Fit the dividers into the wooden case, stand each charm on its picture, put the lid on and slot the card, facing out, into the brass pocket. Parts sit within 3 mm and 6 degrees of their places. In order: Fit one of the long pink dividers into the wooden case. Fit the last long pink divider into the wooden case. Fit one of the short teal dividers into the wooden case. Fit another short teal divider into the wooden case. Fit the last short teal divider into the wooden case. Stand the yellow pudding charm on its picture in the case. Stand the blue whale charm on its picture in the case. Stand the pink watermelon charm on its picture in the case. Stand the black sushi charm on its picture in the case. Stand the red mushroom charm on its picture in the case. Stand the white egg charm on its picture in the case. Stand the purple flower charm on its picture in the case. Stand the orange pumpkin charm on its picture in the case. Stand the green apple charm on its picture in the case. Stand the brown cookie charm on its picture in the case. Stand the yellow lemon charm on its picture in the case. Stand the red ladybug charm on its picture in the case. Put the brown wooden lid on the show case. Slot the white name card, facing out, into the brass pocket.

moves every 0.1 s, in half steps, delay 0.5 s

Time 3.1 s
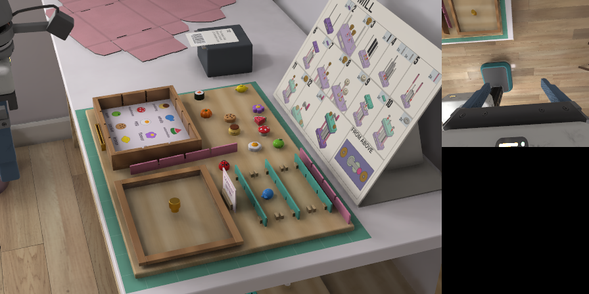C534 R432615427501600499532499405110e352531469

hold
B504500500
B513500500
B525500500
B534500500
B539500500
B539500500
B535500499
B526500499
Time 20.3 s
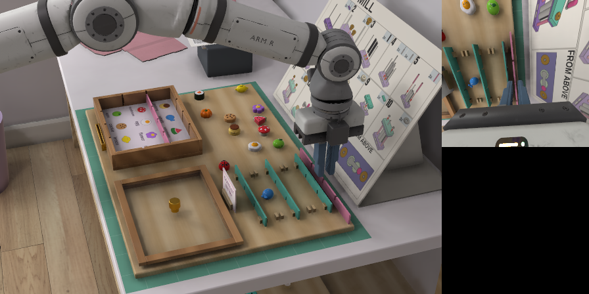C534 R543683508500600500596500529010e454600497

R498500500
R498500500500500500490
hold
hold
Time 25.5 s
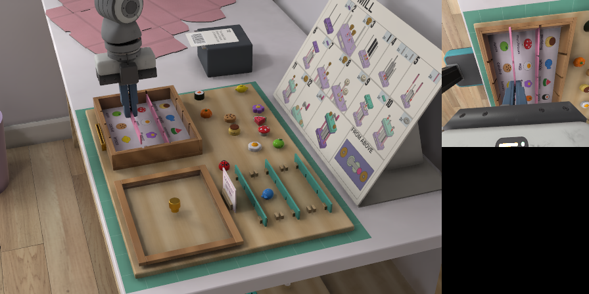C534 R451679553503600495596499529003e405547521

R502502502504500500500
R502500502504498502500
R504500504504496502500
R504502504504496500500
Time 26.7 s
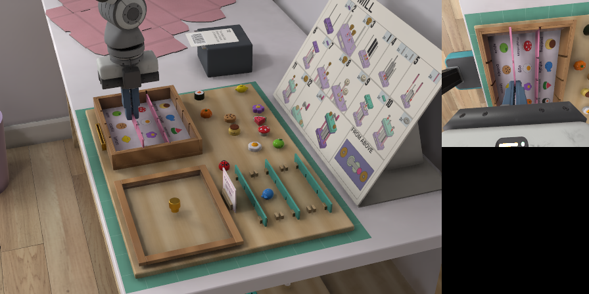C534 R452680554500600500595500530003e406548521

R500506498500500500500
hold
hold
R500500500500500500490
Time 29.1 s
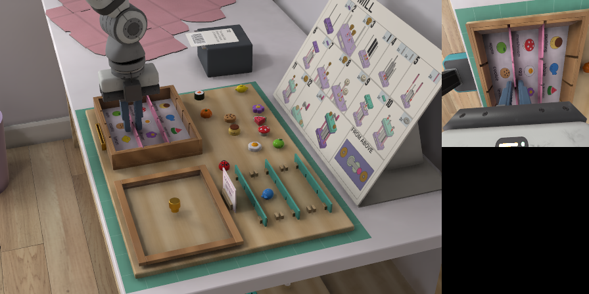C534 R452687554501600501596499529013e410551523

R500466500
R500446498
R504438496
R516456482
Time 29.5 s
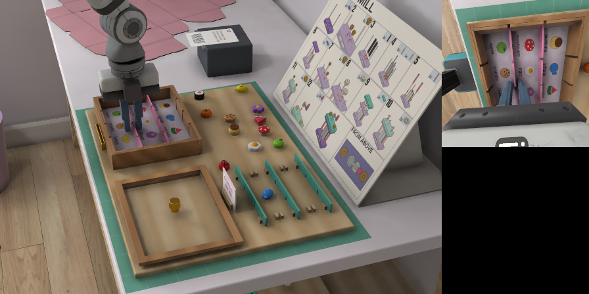C534 R452687554501600501596499529013e410551523

R532482466500500500503
R555498447
R569500429
R577500421500500502496
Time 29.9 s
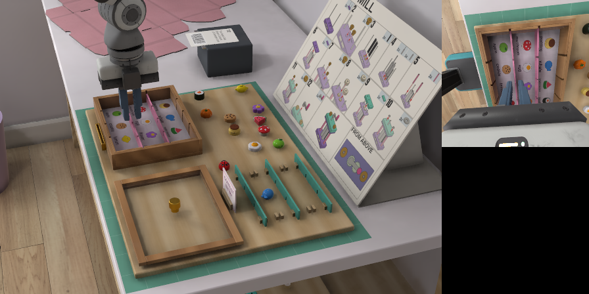C534 R452678554501600501596499529013e406548520

R579500419
R581500419
R579500419
R579500419498500498500
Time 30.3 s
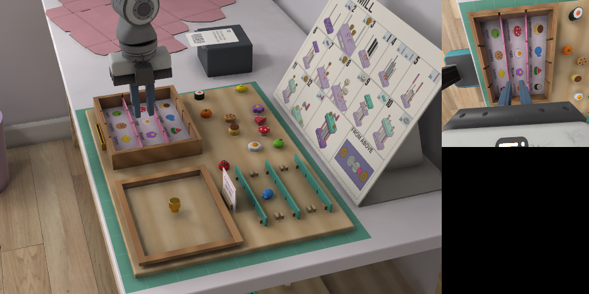C534 R459674547501600501596499529016e407546515

R579500419
R579500419
R579500419
R577500421498500500500
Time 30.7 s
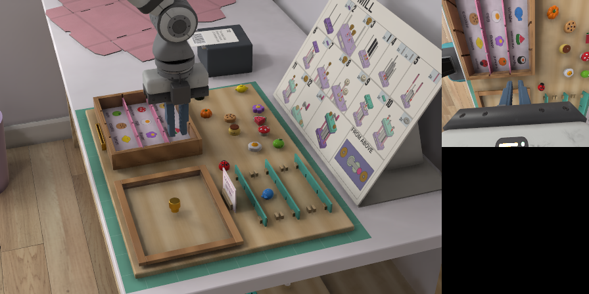C534 R478674527500600502596500529012e416549507

R573500427
R557506445
R536514462
R518524482
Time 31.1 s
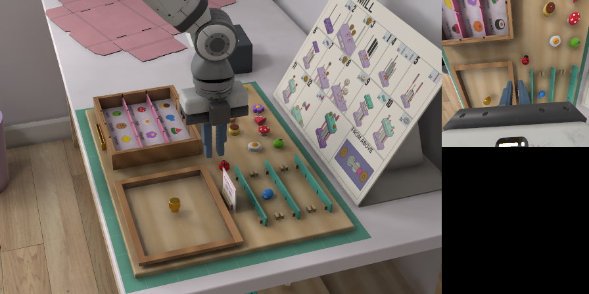C534 R496674510500600501596500529012e425555498

R506532494
R500526500
R498514500
R498506500
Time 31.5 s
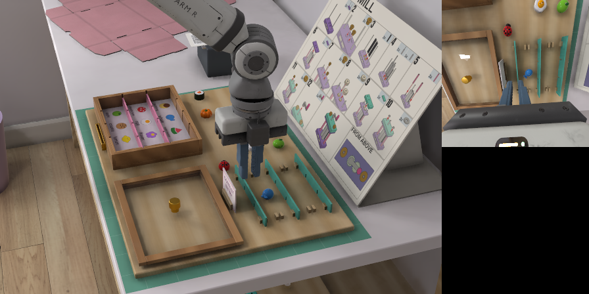C534 R510675496500600500596500529012e434563491

hold
hold
R500500500
hold
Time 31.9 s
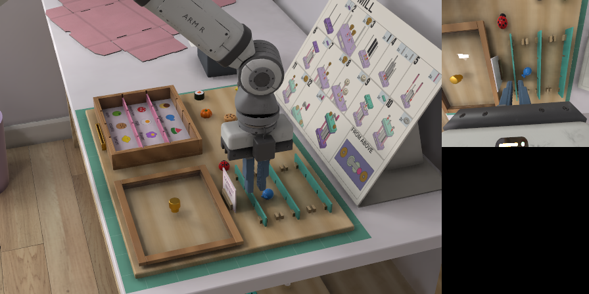C534 R511681494500600500596500529012e437567490

hold
R498508506
R498516510
R498526508
R498528504
R498520500
R500510500
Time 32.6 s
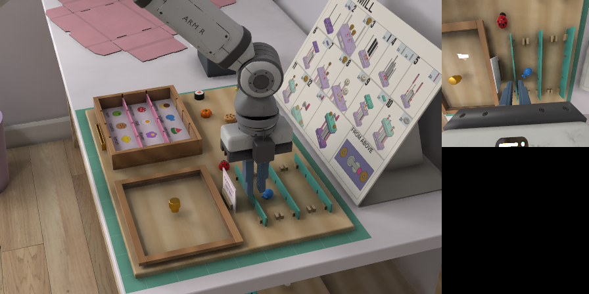C534 R511682494500600500596500529012e437567490

hold
hold
R500500500500500500489
hold
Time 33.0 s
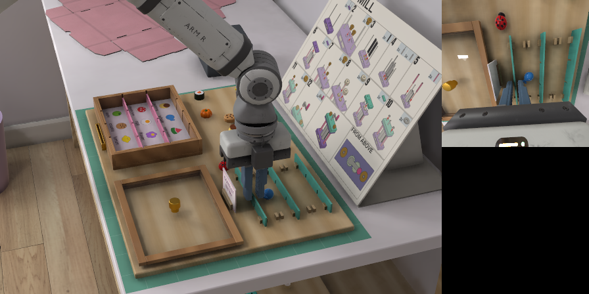C534 R511687496500600500596500529012e439569491

hold
hold
hold
hold
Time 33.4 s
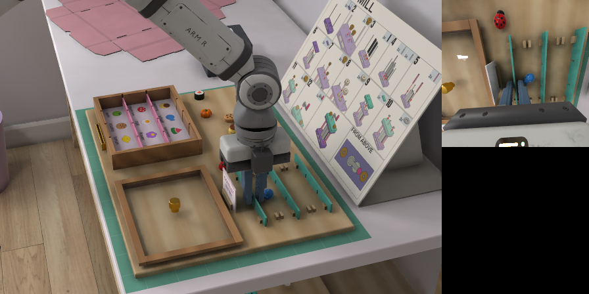C534 R511688496500600500596500529012e440570491

hold
hold
R500484500
R500464502
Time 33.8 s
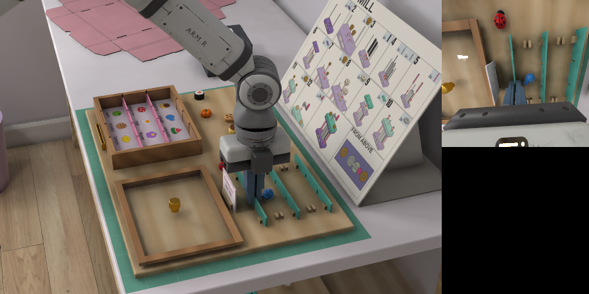C534 R511688496500600500596500529003e440570491

R496438506500504500500
R486424516500510500500
R467440540498524500500
R447468563498540500500
R435488581496550500500
R427496589496556500500
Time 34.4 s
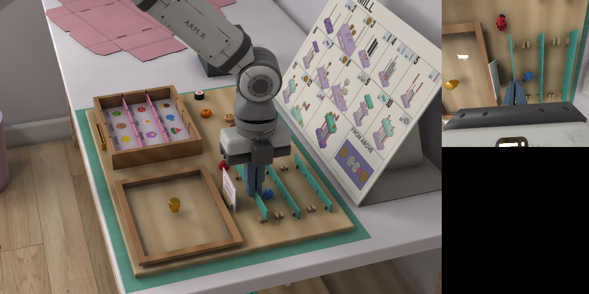C534 R511683496500600500596500529002e438568491

R423500591498560502500
R423500591498560502500
R425500593498560502500
R423498593498560502500
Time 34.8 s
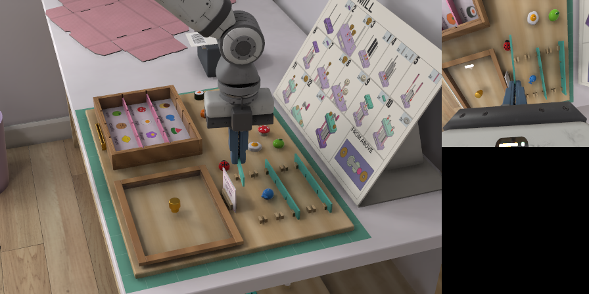C534 R502672506500600499600500507002e430559495

R423500593498560502500
R423500593498560502500
R423500593498560502500
R425498591498560502500
